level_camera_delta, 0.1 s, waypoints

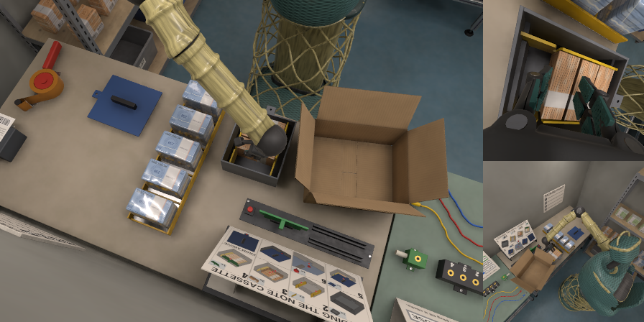R 27 1088 443, -16 93 32, 33 -25 91, 49. Base. Camera 1207, -2 94 34, 100 2 0

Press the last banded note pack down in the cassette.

R500493499500500499500 B500500500
